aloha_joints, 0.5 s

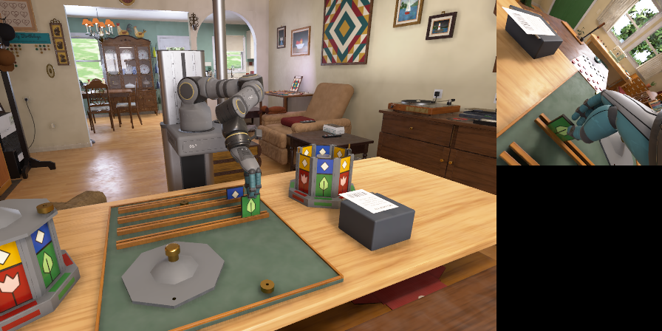R joints -45 86 -81 85 -67 -55 130, 632 -1 84, 0 0 -100, 100 -2 0, 10, tips 12 29 104, 18 52 105, 3 51 105. Torso joints 580. Base. Camera 1254 -265 381, -88 36 -32, 39 92 -2
[-0.783, 1.503, -1.422, 1.490, -1.175, -0.956, 2.277, 0.12, 0.012, 0.029, 0.104, 0.018, 0.052, 0.105, 0.003, 0.051, 0.105, 0.580, 0.000, 0.000, 0.000]

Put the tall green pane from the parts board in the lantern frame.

[-0.779, 1.515, -1.396, 1.490, -1.145, -0.934, 2.255, 0.01, 0.012, 0.033, 0.104, 0.018, 0.045, 0.105, 0.003, 0.049, 0.105, 0.580, 0.000, 0.000, 0.000]
